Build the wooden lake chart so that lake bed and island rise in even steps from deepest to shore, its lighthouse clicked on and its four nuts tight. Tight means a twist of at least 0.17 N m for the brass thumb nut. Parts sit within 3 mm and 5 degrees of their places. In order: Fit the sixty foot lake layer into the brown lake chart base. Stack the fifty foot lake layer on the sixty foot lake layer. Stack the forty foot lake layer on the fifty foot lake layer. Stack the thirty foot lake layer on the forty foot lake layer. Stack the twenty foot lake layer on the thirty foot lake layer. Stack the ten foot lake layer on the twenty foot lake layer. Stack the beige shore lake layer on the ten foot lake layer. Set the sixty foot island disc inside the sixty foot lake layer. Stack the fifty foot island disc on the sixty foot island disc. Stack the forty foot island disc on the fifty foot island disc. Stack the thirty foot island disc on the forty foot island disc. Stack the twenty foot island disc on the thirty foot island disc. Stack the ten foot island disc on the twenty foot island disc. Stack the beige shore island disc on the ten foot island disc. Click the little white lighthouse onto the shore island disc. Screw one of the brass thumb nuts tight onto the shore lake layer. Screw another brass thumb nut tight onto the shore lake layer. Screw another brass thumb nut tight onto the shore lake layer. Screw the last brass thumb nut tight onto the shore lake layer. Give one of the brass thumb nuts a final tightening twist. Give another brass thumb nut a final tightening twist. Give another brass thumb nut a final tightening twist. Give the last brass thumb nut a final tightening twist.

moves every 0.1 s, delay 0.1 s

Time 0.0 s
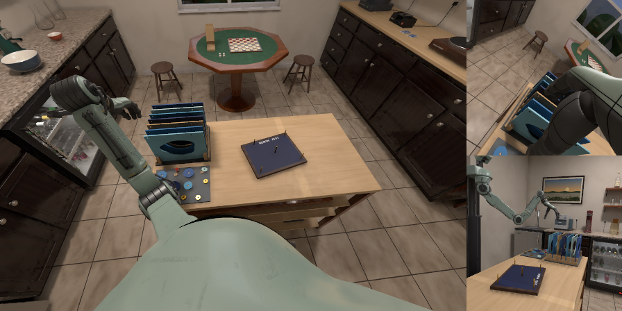C553 R398620370500600500486500599115t519487648i527625649m505626650r484626645e443629301

hold
B500500498
B500500494
B500500487
B500500480
R501500501 B500500474
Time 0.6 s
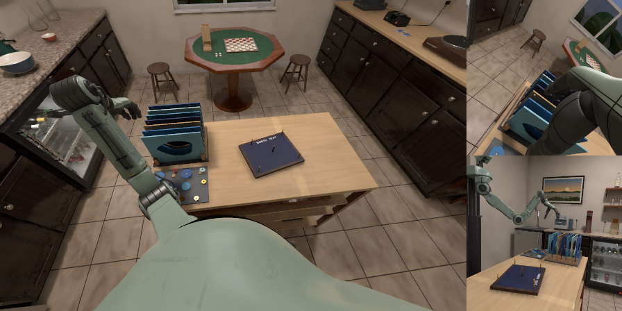C553 R398620370500600500486500599115t519487648i527625649m505626650r484626645e443629300

B500500468
R501500500 B500500462
R501500500 B500500457
B500500453
B500500448
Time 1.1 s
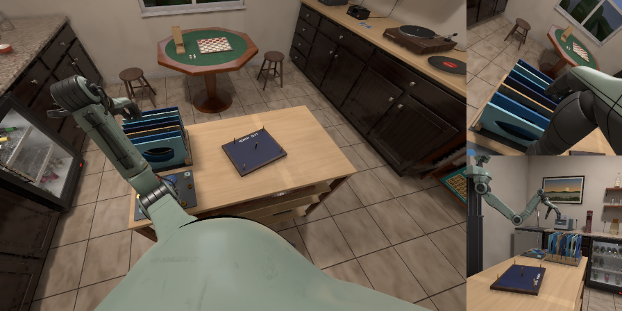C553 R398620370500600500486500599115t519487648i527625649m505626650r484626645e442629300

R501499500 B500500444
B500500441
R501500501 B500500438
B500500435
B500500433
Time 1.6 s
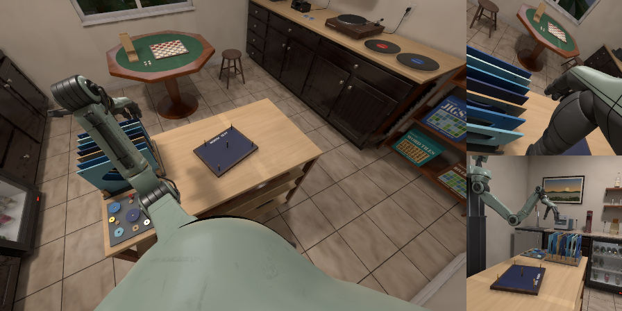C553 R398620370500600500486500599115t519487648i527625649m505626650r484626645e442629299

B500500433
B500500432
B500500432
B500500433
B500500434
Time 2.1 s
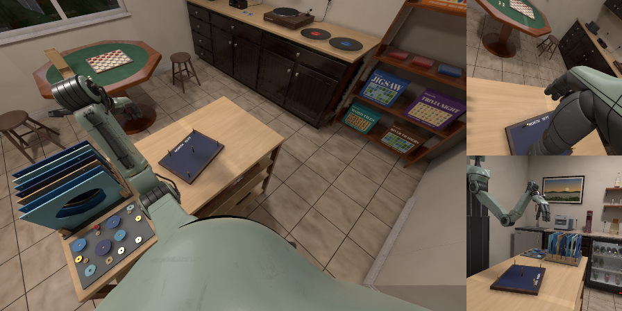C553 R398620370500600500486500599115t519487648i527625649m505626650r484626645e442629299

B500500436
B500500438
B500500442
B500500445
B500500449
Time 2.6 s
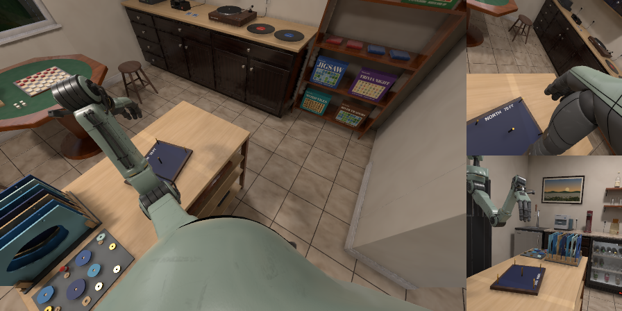C553 R398620370500600500486500599115t519487648i527625649m505626650r484626645e442629300

R500500499 B500500454
B500500459
B500500464
R499499499 B500500470
B500500476
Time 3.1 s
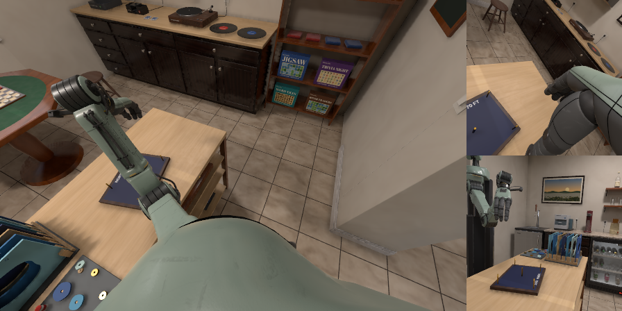C553 R398620370500600500486500599115t519487648i527625649m505626650r484626645e443629300

B500500482
R499500499 B500500488
hold
hold
hold
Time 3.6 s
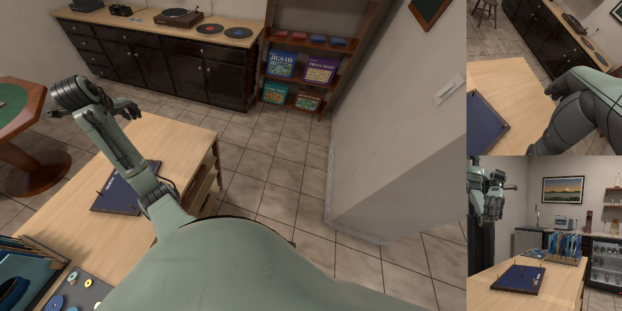C553 R398619370500600500486500599115t519487648i527625649m505626650r484626645e443629301

B502500500
B512500500
B526500500
B538500499
B544500499
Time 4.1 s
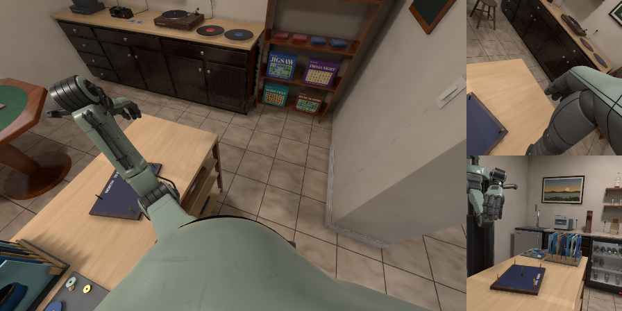C553 R398619370500600501486499599115t519487648i527625649m505626650r484626645e443629300

B545500500
B540500500
B529500500
B515500500
B504500502
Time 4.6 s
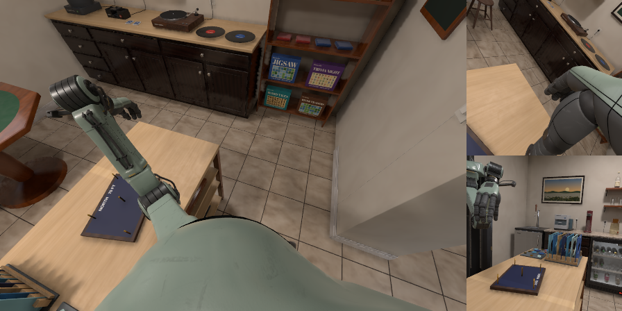C554 R398620369500600500486500599115t519487648i527625649m505626650r484626645e444629299

B500500508
B500500517
B502500526
R498502501 B504500532
B504500539
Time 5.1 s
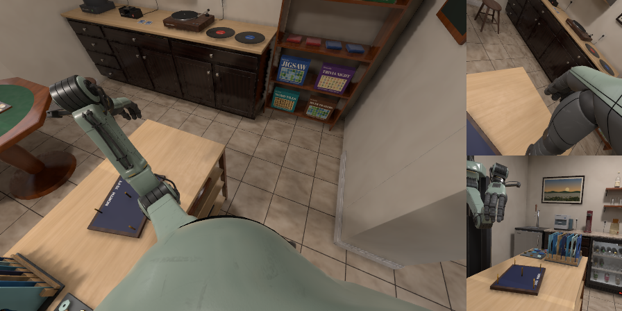C553 R398619370500600500486500599115t519487648i527625649m505626650r484626645e444629301

B504500545
B505500551
R500499499 B506500556
B506500560
R499500501 B506500562
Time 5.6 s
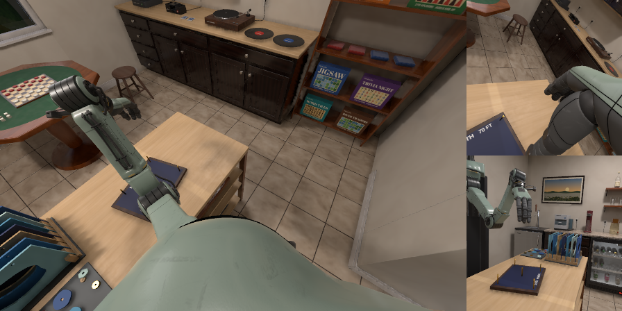C553 R397619369500600500486500599115t519487648i527625649m505626650r484626645e445629301

B506500564
B507500566
B507500567
R500500500 B507500566
B506500564
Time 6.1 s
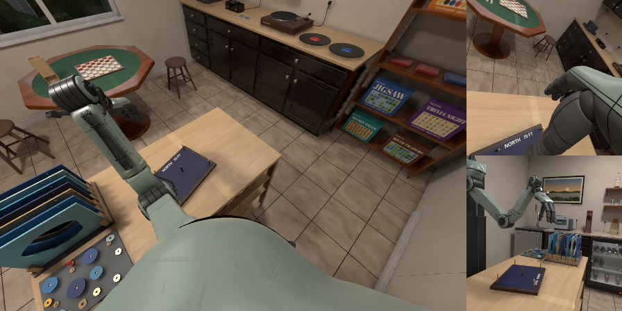C553 R397619369500600500486500599115t519487648i527625649m505626650r484626645e443629300

B506500561
B506500558
R501500500 B505500553
B505500548
B505500542
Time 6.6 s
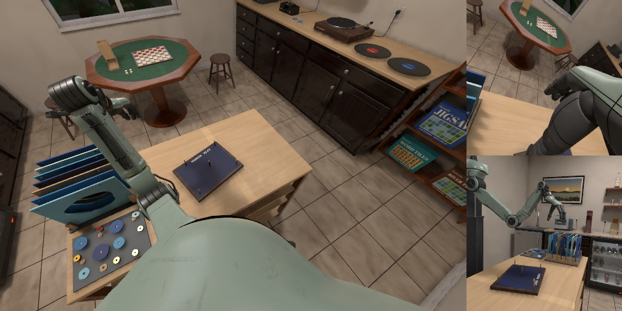C553 R397620369500600500486500599115t519487648i527625649m505626650r484626645e445629301

B504500536
R501500500 B503500529
B502500521
B501500513
R502499501
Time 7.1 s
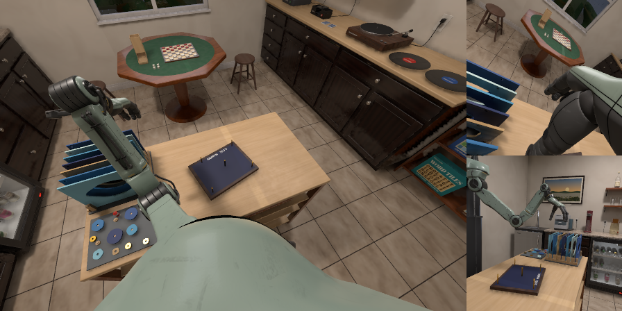C553 R398620369500600500486500599115t519487648i527625649m505626650r484626645e444629301

hold
R501500501
hold
hold
hold
hold
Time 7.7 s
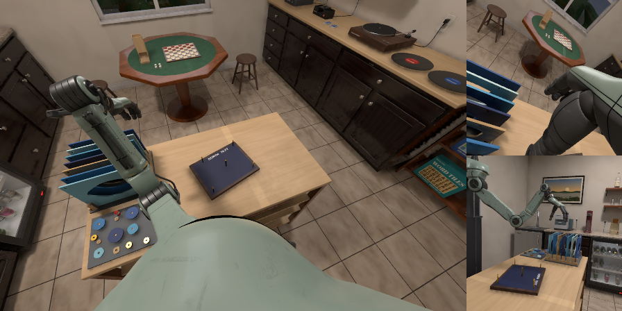C553 R398620370500600500486500599115t519487648i527625649m505626650r484626645e443629301

hold
Re502498498
R500501500e504497496
Re504496495
Re505495495
Re505494494
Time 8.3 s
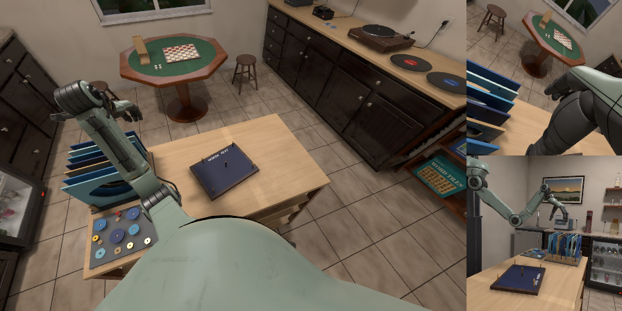C553 R398623370500600500486500599115t519487648i527625649m505626650r484626645e445631299

Re506493493
Re507492493
Re507491492
Re507490492
Re507490492
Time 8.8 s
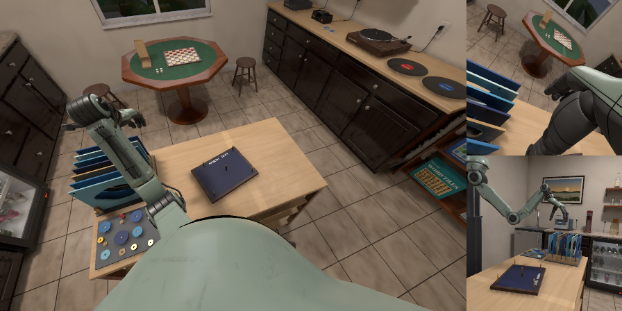C553 R398633370500600500486500599115t519487648i527625649m505626650r484626645e448636296

Re507490492
Re507489492
Re507488492
Re507488492
Re507489493
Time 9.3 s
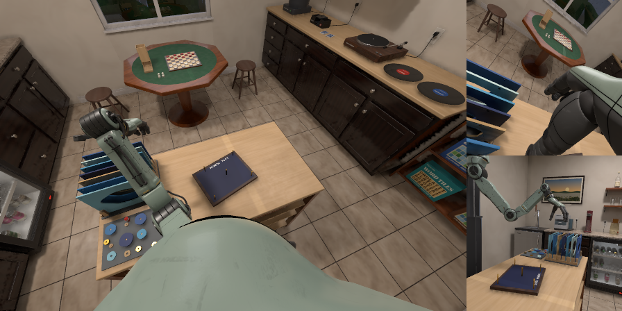C553 R398644370500600500486500599115t519487648i527625649m505626650r484626645e452641292

Re506490494
R500500500e505491495
R500499500e504492496
Re503494497
hold
